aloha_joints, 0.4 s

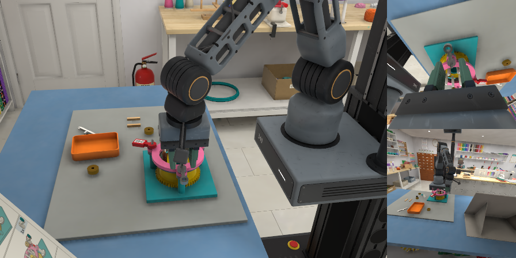R joints -27 20 110 -7 52 -58, 439 173 119, 1 -11 -99, 100 0 1, 31. Torso joints 510. Base. Camera 529 799 573, -15 -84 -52, -99 16 3
[-0.473, 0.355, 1.914, -0.126, 0.914, -1.017, 0.33, 0.510, 0.000, 0.000, 0.000]

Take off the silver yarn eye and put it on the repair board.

[-0.474, 0.361, 1.912, -0.124, 0.918, -1.021, 0.33, 0.510, 0.000, 0.000, 0.000]
